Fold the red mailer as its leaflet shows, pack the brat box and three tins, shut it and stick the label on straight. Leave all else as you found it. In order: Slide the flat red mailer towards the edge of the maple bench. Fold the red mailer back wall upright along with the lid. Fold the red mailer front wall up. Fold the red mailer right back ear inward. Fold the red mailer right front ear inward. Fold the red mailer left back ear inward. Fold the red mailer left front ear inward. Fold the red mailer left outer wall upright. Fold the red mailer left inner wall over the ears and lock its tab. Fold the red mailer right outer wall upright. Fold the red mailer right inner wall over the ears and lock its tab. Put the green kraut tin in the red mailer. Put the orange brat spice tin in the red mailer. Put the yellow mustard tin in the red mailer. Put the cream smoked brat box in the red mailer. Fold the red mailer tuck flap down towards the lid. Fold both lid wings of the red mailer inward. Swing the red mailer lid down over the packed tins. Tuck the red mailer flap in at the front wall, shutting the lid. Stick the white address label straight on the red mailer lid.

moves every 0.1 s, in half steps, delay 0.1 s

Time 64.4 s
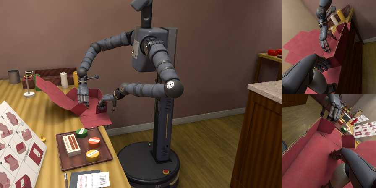C523 R411674624499600497525497403096t515488623i521606624m504606625r487607621l472604602e413594720 L452664586483598509584519450046t515484624i521423625m504423625r488422622l472419609e545604522

L446494529495536491500
Rm499495502 L456500531495538494500i500498500m500501500
L468508533496540496500m500501500
L479514534499538499500
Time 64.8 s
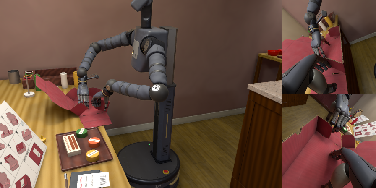C523 R411674624499600497525497403096t515489623i521606624m504606625r487607621l472604602e413594720 L443663593492599508568511428047t515484624i521423625m504422625r488422622l472419609e526610522

L489520536500536500500i499499500
L496522538499534499500
L503522537499530499500i500499500
L507520532501522499500
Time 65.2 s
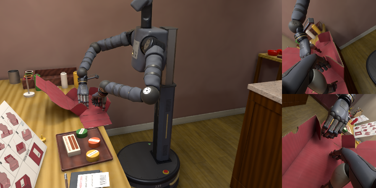C523 R411674624499600497525497403096t515489623i521606624m504606625r487607621l472604602e413594720 L441667601495599509547510412047t515484624i520423625m504422625r488422622l472419609e516615526

L505512517
L500504506500502500500
Rm499494503
hold
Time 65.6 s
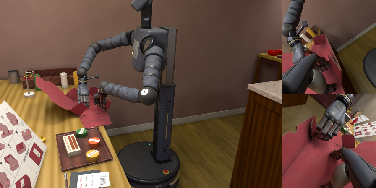C523 R411673624499600497525497403096t515489623i521606624m504606625r487607621l472604602e413594720 L443669604496599509540510409047t515484624i521422625m504422625r488422622l472419609e513617528

hold
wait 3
Li501499500
hold
hold
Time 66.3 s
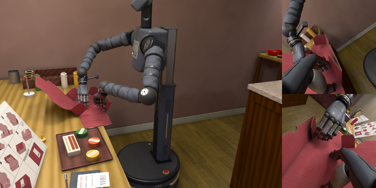C523 R411673624500600497525497403096t515489623i521606624m504606626r487607621l472604602e413594720 L443669604495599509540510409047t515484624i521422625m504422625r488422622l472419609e513617528

Rm499495502 L493492483500492500500
L486480467500484500500
L485460452501476499500i500501500
L488442447501470499500t500505500i500496500m500495500r500495500l500496500
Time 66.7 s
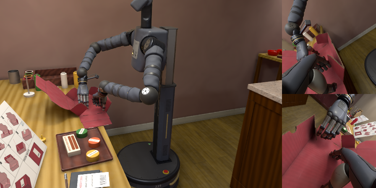C523 R411673624500600497525497403096t515489623i521606624m504606626r487607621l472604602e413594720 L441667601495599509546510412047t515484624i522421625m504422625r488422622l472419609e515615526

Rt500503500m499495501 L505430448505472503500t500513500i500488500m500487500r500487500l501491500
L523432453511478506500l501491499
L537462457519494510500
Rm499494502 L544496459526506514500l500497499
